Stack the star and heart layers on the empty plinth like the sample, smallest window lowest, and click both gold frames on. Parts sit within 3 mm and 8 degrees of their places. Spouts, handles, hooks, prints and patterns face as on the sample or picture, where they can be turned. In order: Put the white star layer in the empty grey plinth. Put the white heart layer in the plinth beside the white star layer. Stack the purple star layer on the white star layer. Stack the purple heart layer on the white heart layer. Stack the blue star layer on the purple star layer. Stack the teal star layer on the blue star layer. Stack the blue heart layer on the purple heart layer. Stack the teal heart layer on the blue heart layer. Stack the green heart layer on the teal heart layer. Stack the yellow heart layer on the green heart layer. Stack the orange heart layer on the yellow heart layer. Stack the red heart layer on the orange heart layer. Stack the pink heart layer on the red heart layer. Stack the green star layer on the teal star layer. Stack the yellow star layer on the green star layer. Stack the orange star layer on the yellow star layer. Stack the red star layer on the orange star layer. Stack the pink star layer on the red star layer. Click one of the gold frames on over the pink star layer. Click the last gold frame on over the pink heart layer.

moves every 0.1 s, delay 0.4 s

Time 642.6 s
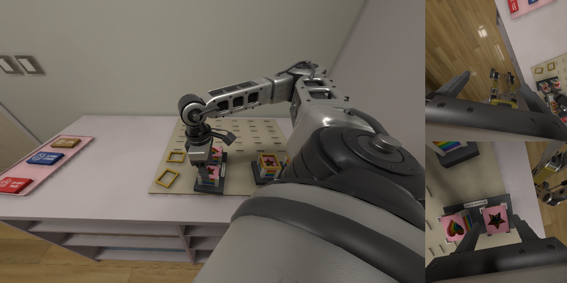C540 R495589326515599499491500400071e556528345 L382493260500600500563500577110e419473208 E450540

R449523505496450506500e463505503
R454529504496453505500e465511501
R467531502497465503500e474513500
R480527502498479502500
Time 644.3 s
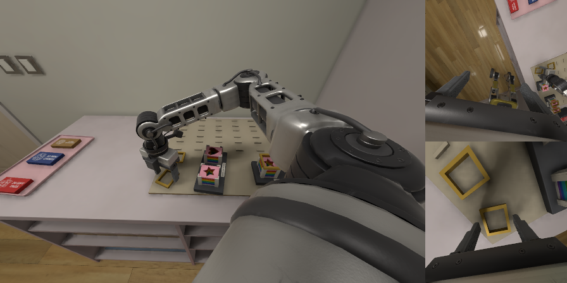C540 R458605329500600500592500460071e525533349 L382494260500600500563500577110e419473208 E450540

hold
R500500500
hold
hold
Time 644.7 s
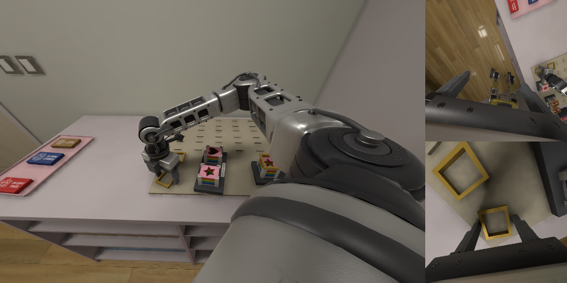C540 R458608329500600500592500460071e525534348 L382494260500600500563500577110e419473208 E450540

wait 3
R505485500500508500500
R511469499500519500500
R522459498500531500500
R533458497500541500500
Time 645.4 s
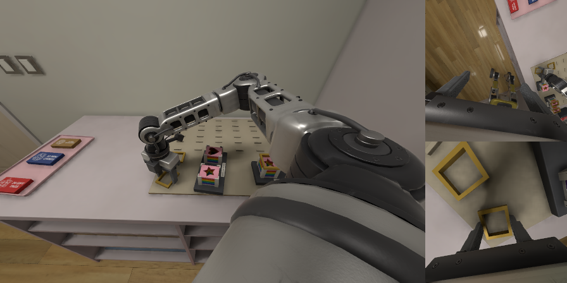C540 R458608329500600500592500460056e525534348 L382494260500600500563500577110e419473208 E450540

R542463496500546500500e543484497
R548470496500546499500
R553482495499546499500
R554494495499545500500
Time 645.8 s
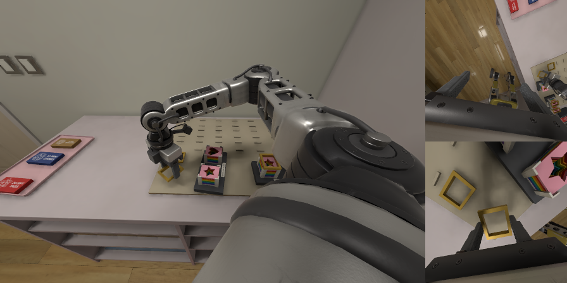C540 R465595328499600500573501432056e531530349 L382494260500600500563500577110e419473208 E450540

R544506495500535500500
R530513497500522499500
R515513498500511499500
R505509500
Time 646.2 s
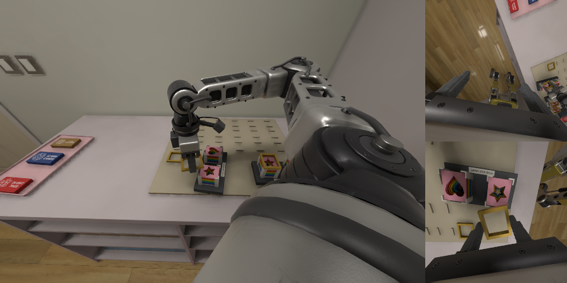C540 R485584326499600500515500401056e552526347 L382494260500600500563500577110e419473209 E450540

hold
R500502500
hold
hold
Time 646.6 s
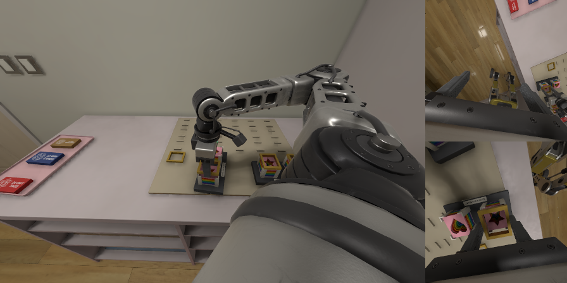C540 R496588325500600500485500401056e567529341 L382494260500600500563500577110e419473208 E450540

hold
R499502500500499500500
R499504500
R500505500500499500500
R500505500
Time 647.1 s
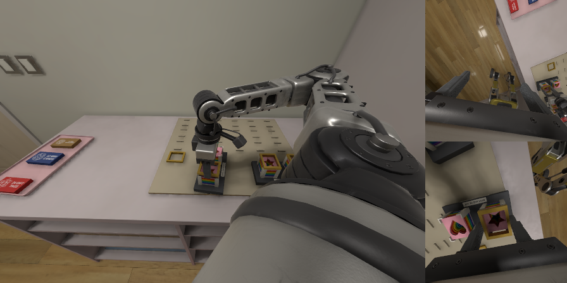C540 R496589325500600501486500401056e567529341 L382493260500600500563500577110e419473208 E450540

R500507500
R500509500
R500513500
R500516500
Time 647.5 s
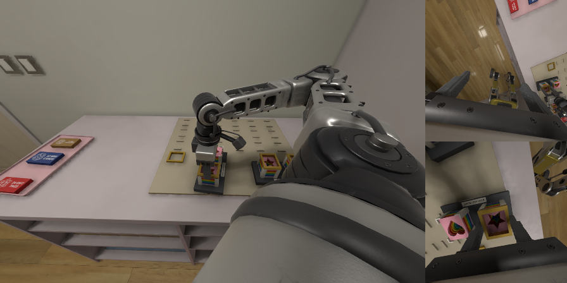C540 R496591325500600501487501401056e566529342 L382493260500600500563500577110e419473208 E450540

R500516500
hold
hold
hold
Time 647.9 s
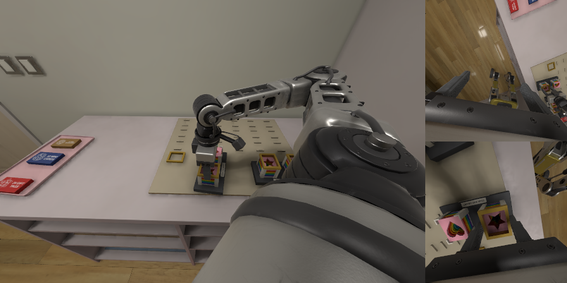C540 R496592326500600500487500401056e566530342 L382494260500600500563500577110e419473209 E450540

R500510500
R500504500
R500501500
R500499500
R500498500
hold
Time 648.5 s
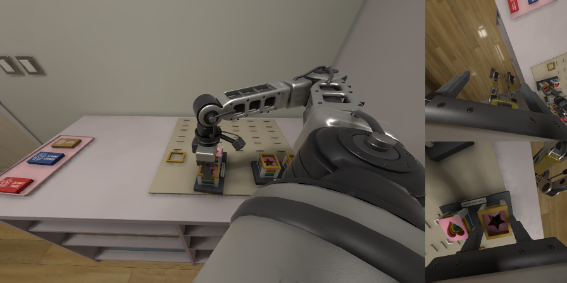C540 R496591326500600500487500401056e566530342 L382494260500600500563500577110e419473209 E450540

hold
R500498500500500500516
hold
hold
hold
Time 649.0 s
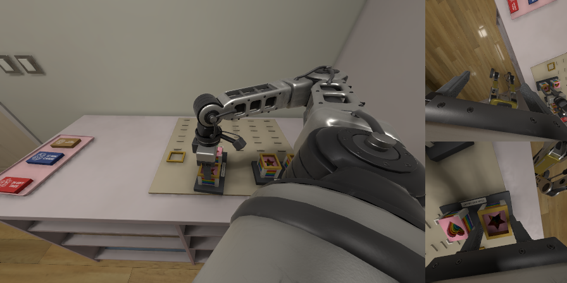C540 R496591325500600500487500401056e567530341 L382493260500600500563500577110e420473209 E450540

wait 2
R495489503
R489479509500499500500
R478483519500498499500e480491509
R468493528500498499500
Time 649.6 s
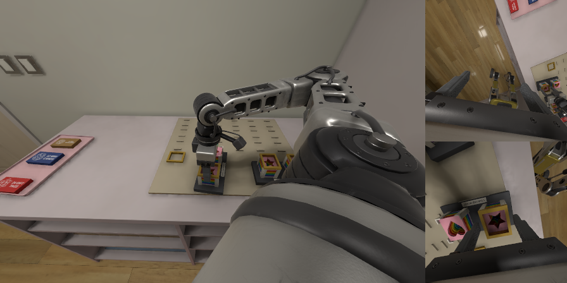C540 R496591326500600500487500401072e567530341 L382493260500600500563500577110e419473208 E450540

R462501533500498500500
R461506533500497500500
R462512532500497500500
R463518531500497501500
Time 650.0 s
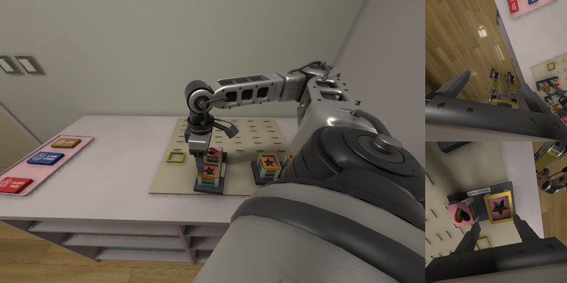C540 R490585331500600500489500401072e562528343 L382494260500600500563500577110e419473208 E450540

R465523530
R468525528501498501500e466506503
R477525520501498500500e473506501
R487522511e483507500
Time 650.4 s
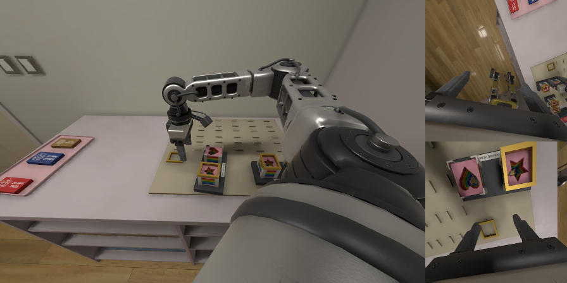C540 R473588345501600500493500400072e547527348 L382494260500600500563500577110e419473208 E450540

R494515505
hold
hold
hold
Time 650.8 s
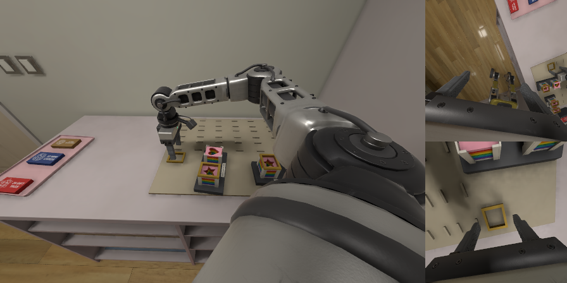C540 R462598354501600500495500400072e533530349 L382494260500600500563500577110e419473208 E450540

R497507501500500505500
R494513502501500509500
R496516501501500508500
R498513500500500505500
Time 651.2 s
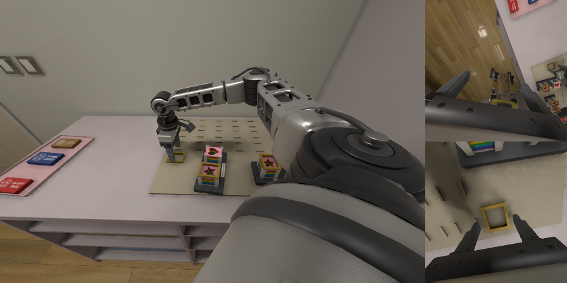C540 R460601355500600500495500400072e531532349 L382494260500600500563500577110e419473208 E450540

R499509500
hold
hold
R500500499500500500472
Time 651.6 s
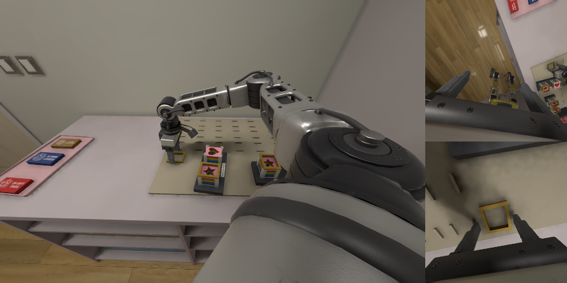C540 R459606356491600501495500400072e533534349 L382494260500600500563500577110e419473208 E450540

hold
R500500500
hold
hold
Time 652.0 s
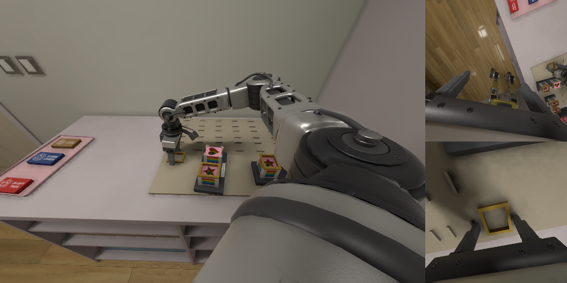C540 R459607356490599501495500400072e534535349 L382494260500600500563500577110e419473208 E450540

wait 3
R504488500
R509475499500501500500
R519466497500502499500
R529465495500502499500
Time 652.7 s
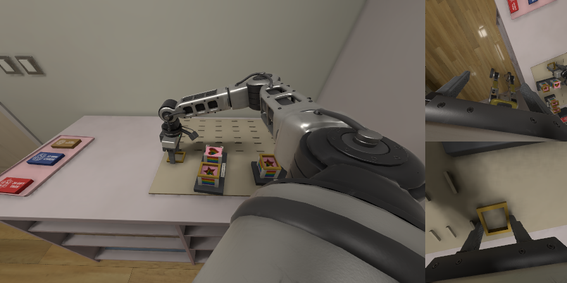C540 R459607356490599501495500400056e534535349 L382494260500600500563500577110e419473208 E450540

R535466495499503499500
R538469494499503499500
R542477494499503499500
R546486493499503499500
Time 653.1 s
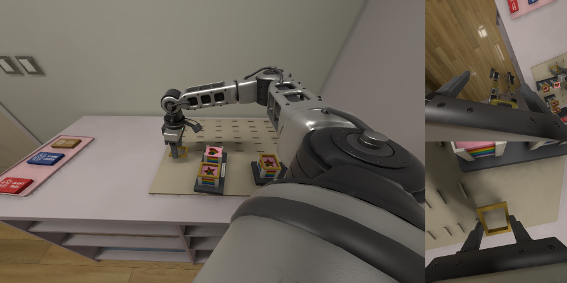C540 R464597355490600501494500400056e539532349 L382494260500600500563500577110e419473208 E450540

R548494492499503498500
R546500493
R536507495500501499500
R523513496
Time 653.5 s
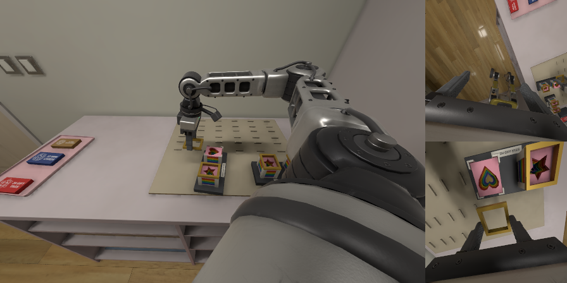C540 R481585353491600501489500401056e556528346 L382494260500600500563500577110e419473208 E450540

R511513498499501499500
R503509500
hold
hold
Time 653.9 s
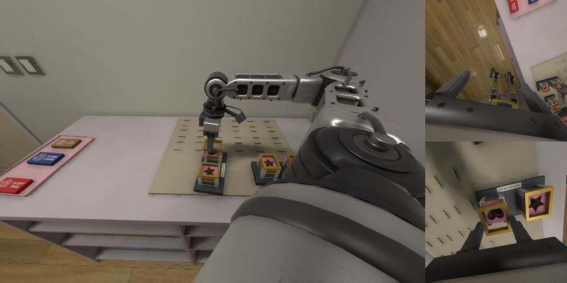C540 R498586350492600501487500401056e573530338 L382494260500600500563500577110e419473208 E450540

hold
hold
hold
hold
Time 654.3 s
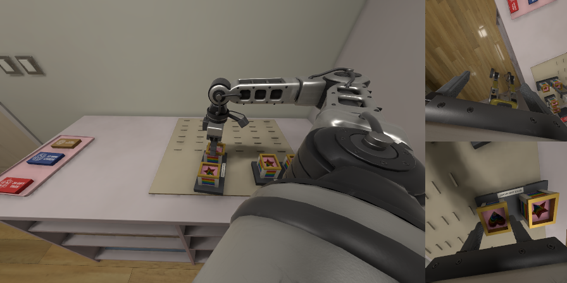C540 R500589350493600500486499401056e575530337 L382494260500600500563500577110e419473208 E450540

R500502500
R500504500
R500505500
R500505500
R500507500
R500511500
R500515500
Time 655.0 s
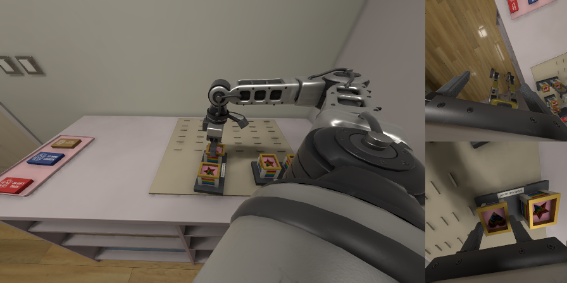C540 R500591350493600500486499401056e575530337 L382494260500600500563500577110e419473208 E450540

R500519500
hold
hold
hold
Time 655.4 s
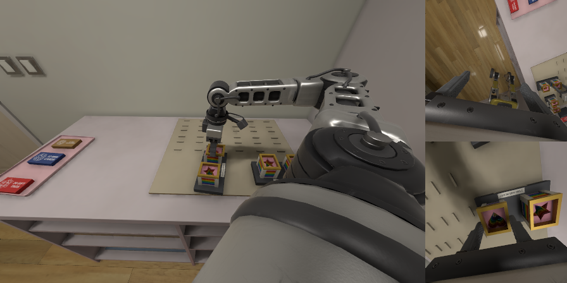C540 R500591350494600501486500401056e574530338 L382494260500600500563500577110e419473208 E450540

R500512500
R500505500
R500501500
R500499500
hold
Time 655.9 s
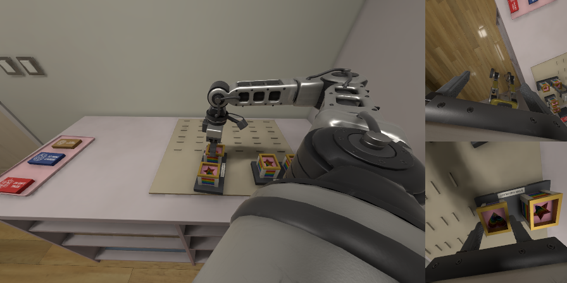C540 R500591351493600501486500401056e574530338 L382494260500600500563500577110e419473209 E450540

R500499500
hold
hold
R500499500
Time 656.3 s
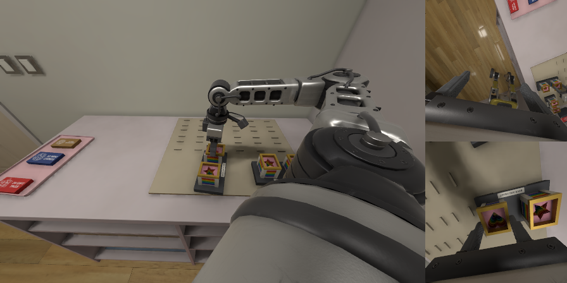C540 R500591350493600500486499401056e575530337 L382494260500600500563500577110e419473208 E450540

R500498500
R500497500
R500496500
hold
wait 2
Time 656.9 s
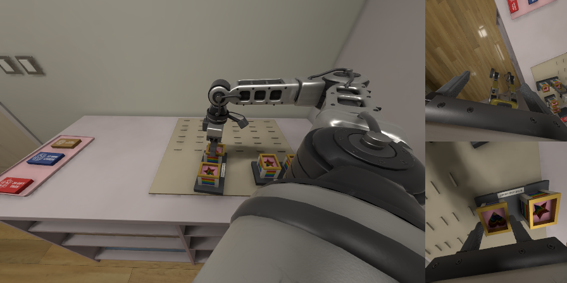C540 R500590350493600500486499401056e575530337 L382494260500600500563500577110e419473208 E450540

R500503500500500501500
R500505500500500502500
R500505500
R500505500
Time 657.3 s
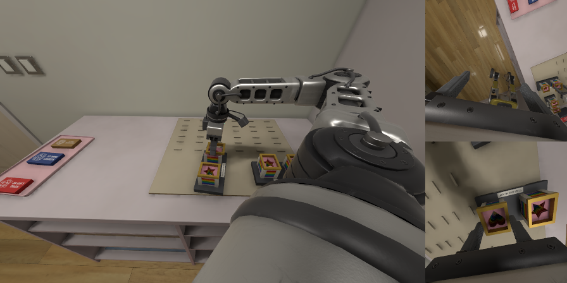C540 R500589350493600500486499401056e575530337 L382494260500600500563500577110e419473208 E450540

R500508500
R500512500
R500517500
R500521500
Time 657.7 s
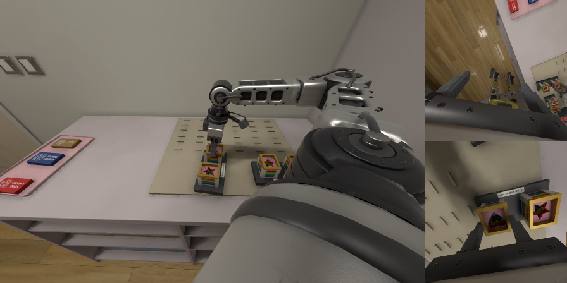C540 R500591350491600500486499401056e576530336 L382494260500600500563500577110e419473208 E450540

R501522500
hold
hold
hold
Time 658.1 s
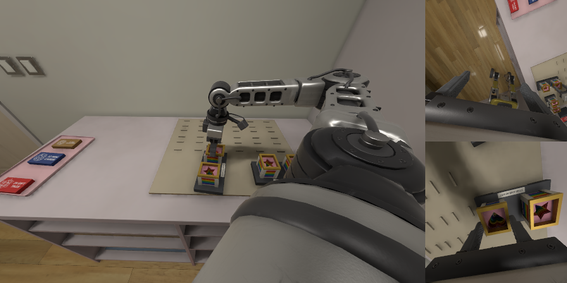C540 R500591351492600501486500401056e575530338 L382494260500600500563500577110e419473209 E450540

R501513500
R501505500
R500502500
R500500500
hold
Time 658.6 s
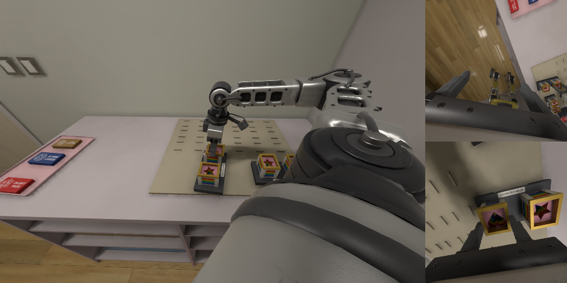C540 R500591351491600501486500401056e575531337 L382494260500600501563500577110e419473209 E450540

hold
R500500500
hold
hold
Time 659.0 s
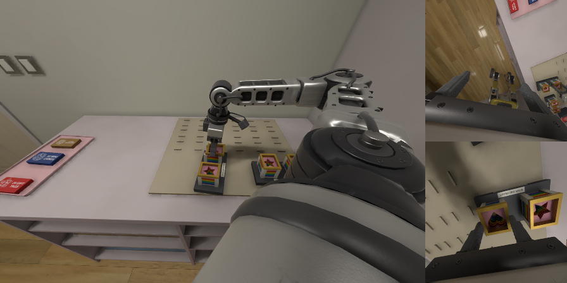C540 R500591350491600500486499401056e576530336 L382494260500600500563500577110e419473208 E450540

R500498500
R500497500
R500496500
R500496500
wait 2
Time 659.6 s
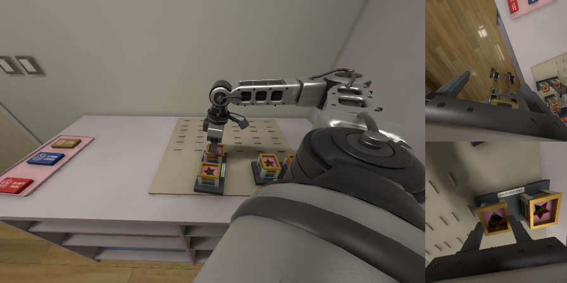C540 R500591350491600500486499401056e576530336 L382494260500600500563500577110e419473208 E450540

hold
R496502501502500503500
R493503501503500505500
R495503501502500504500
